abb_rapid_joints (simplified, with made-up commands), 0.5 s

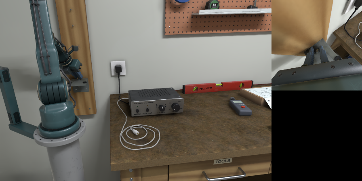R joints -51 9 139 24 -1 33, 331 222 1003, 63 12 -76, 19 -98 0, 19. Camera -396 -538 1271, 82 46 -34, 48 -88 -3
MoveAbsJ [-50.7,9.4,139.4,24.5,-1.5,33.4], v10, fine, tool0;
g_MoveTo 19.2;

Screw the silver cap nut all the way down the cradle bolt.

MoveAbsJ [-29.2,6.5,142.3,-6.5,-8.4,-8.6], v300, fine, tool0;
